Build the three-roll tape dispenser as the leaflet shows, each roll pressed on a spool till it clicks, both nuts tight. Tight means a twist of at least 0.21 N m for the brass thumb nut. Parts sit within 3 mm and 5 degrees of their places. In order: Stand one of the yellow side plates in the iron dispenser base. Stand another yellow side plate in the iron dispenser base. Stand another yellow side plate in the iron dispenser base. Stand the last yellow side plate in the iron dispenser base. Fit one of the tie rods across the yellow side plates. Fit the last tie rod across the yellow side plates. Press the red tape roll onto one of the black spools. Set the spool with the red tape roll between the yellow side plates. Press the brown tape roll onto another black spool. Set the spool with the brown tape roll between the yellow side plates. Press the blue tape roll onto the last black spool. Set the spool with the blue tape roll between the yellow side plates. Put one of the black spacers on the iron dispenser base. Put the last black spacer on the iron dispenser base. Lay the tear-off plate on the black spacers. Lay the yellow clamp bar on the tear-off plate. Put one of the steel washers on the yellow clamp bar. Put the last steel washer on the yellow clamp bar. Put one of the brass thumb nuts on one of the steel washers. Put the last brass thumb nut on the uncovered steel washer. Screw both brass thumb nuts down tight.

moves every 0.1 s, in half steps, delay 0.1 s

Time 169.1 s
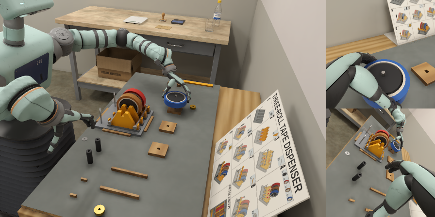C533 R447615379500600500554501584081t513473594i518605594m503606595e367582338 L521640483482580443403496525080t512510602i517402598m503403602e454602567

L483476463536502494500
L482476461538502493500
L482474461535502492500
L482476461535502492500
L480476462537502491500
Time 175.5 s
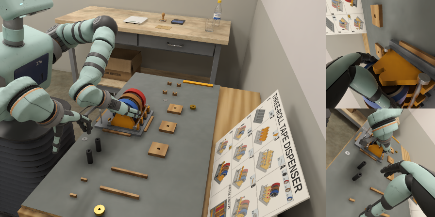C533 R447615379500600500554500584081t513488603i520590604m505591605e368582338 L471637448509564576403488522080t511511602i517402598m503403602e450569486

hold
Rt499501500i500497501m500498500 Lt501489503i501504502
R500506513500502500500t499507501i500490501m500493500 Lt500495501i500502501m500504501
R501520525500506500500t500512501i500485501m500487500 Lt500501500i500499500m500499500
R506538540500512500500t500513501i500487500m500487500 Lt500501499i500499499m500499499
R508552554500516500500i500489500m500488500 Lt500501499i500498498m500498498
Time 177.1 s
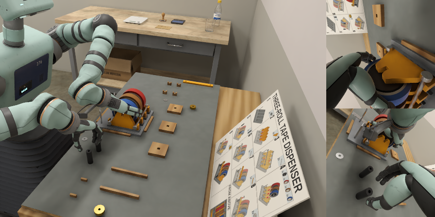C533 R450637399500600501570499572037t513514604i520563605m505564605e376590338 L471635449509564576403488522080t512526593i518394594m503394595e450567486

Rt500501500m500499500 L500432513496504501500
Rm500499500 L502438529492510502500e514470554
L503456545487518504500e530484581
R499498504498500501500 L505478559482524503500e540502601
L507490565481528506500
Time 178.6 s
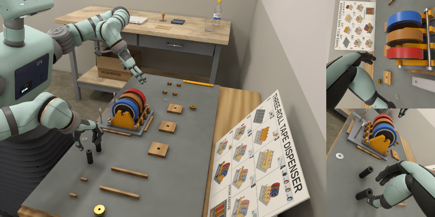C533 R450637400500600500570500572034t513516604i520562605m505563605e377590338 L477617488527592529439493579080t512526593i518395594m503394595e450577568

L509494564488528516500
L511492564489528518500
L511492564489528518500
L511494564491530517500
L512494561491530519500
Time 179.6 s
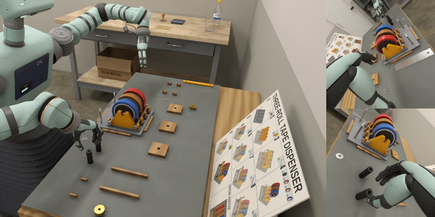C533 R450637400500600500570500572034t513516604i520562605m505563605e377590338 L483615520503600501488500599080t512526593i518395594m503394595e425578589

hold
hold
L498496499
hold
R498506499
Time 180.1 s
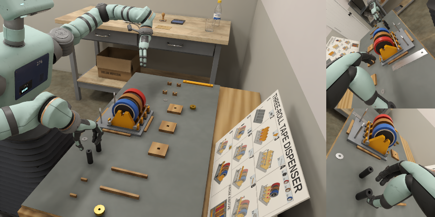C533 R450637400500600500570500572034t513516604i520562605m505563605e377590338 L483615523500600500493500600080t512526593i518395594m503394595e426578589

R498520499
R496528499
R496530499
R498524499
R498520501
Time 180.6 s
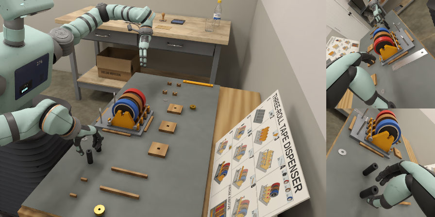C533 R450643399500600500570500572034t513516604i520562605m505563605e377593337 L483615523500600500493500600080t512526593i518395594m503394595e426578589

R498510501
R498502501
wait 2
Ri500499500m500499500
Rt499505500i500495500m500495500
hold
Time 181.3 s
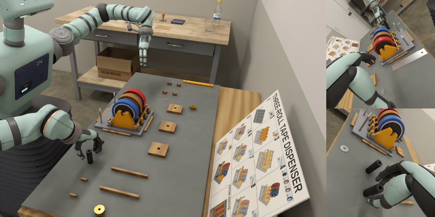C533 R450646399500600500570500572034t513516604i520562605m505562605e377594337 L483615523500600500493500600080t512526593i518395594m503394595e426578589

Ri500495500m500495500
Rt500504500i500495500m500495500
Rt500504500i500495500m500495500
Rt500504500i500495500m500495500
Rt500504500i500495500m500495500
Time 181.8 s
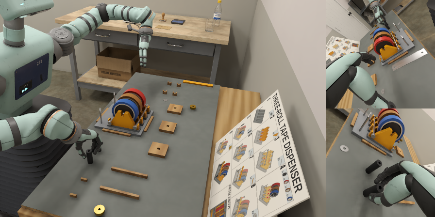C533 R450646399500600500570500572019t513523605i520554605m505554605e377594337 L483615523500600500493500600080t512526593i518395594m503394595e426578589

Rt500504500i500495500m500495500
Rt500505500i500495500m500495500
Rt500500499i500499500m500495500
Rt500503499i500498499m500499499
Rt501507498i499496499m500498499
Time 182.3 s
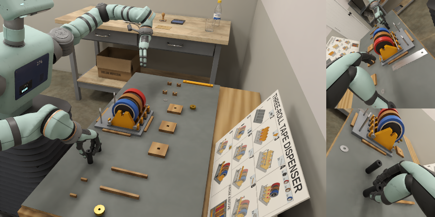C533 R450646399500600500570500572013t512524605i520550606m505549606e377594337 L483615523500600500493500600080t512526593i518395594m503394595e426578589

Rt501511497i499495498m500498498
Rt501509498i499496499
Rt501509498i499495498m500497498
hold
R498488501
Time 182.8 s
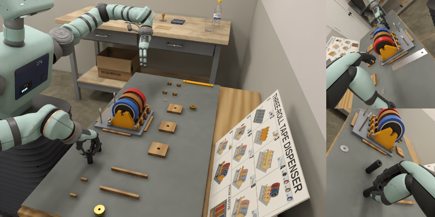C533 R450646399500600500570500572011t513526604i520550606m505549605e377594337 L483615523500600500493500600080t512526593i518395594m503394595e426578589

R498474501
R498462501m500496499
R497454503
R499446519t501509497
R503436545t501510497
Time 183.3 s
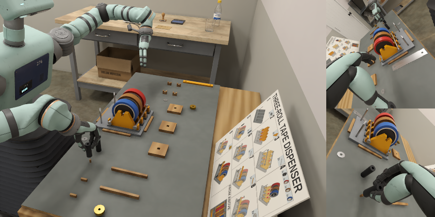C533 R450637400500600500570500572011t513526604i520549605m506549605e377591338 L483615523500600500493500600080t512526593i518395594m503394595e426578589

R504438570
R505448586i499494498
R505458594t501511497m499495498
R506464596
R506466598
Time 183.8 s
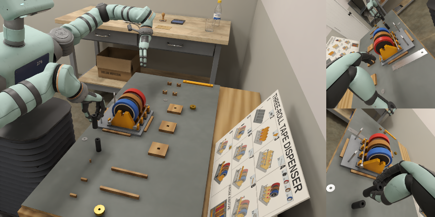C533 R452623422500600500570501572010t513527604i520550605m505549605e393588343 L483615523500600500493500600080t512526593i518395594m503394595e426578589

R506466598t500510497
R504470599
R505476601
R505486601
R505496601
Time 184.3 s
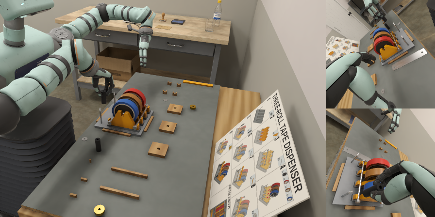C533 R454616449500600499570501572010t513527604i520550605m505549605e416583360 L483615523500600500493500600080t512526593i518395594m503394595e426578589

R507506600
R507510600
R505510593
R502510579
R503514551
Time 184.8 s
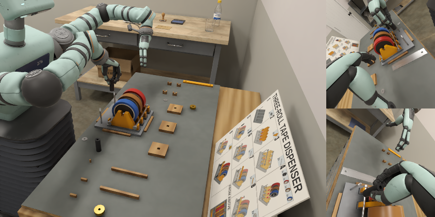C533 R456619477499600499570501572010t513527604i520550605m505549605e431580384 L483616523500600500493500600080t512526593i518395594m503394595e426578589

R501520523
R499516502
hold
R498498499
hold
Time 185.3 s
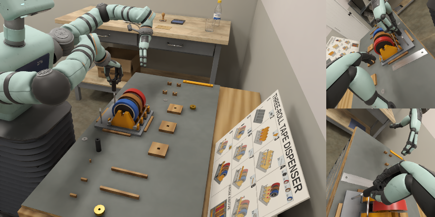C533 R457623482500600500570500572010t513527604i520550605m505549605e434582391 L483615523500600500493500600080t512526593i518395594m503394595e426578589

hold
R498500499501500498500
R495504497503500495500
R495502497503500495500
hold
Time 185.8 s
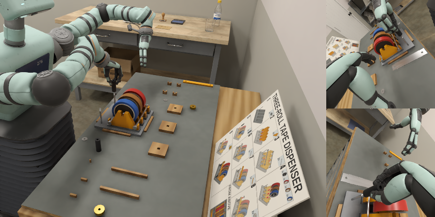C533 R456624482502600501569498572010t513527604i520550605m505549605e434583390 L483616523500600500493500600080t512526593i518395594m503394595e426578589

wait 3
R497498497
hold
hold
R498498499
R498500499
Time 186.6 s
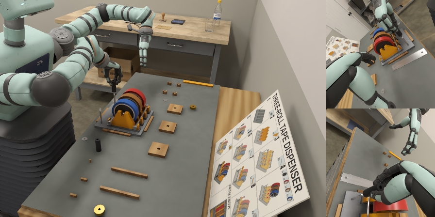C533 R456624482503600501570497572010t513527604i520550605m505549605e434583390 L483615523500600500493500600080t512526593i518395594m503394595e426578589

R498504499502500501500
R498508499
R498510499
R498514499
R498522499
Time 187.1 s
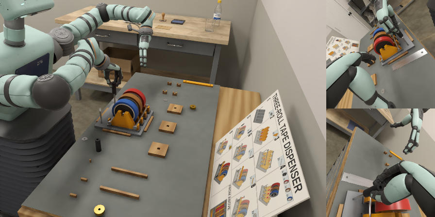C533 R456626482502600502570497572010t513527604i520550605m505549605e434585389 L483615523500600500493500600080t512526593i518395594m503394595e426578589

R498532499
R498536499
R498536499
R498536499
R498534499
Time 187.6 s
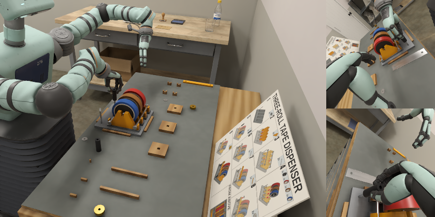C533 R456635482502600502570497572010t513527604i520550605m505549605e435592389 L483615523500600500493500600080t512526593i518395594m503394595e426578589

R498528499499500498500
R498520499
R496510499
hold
hold
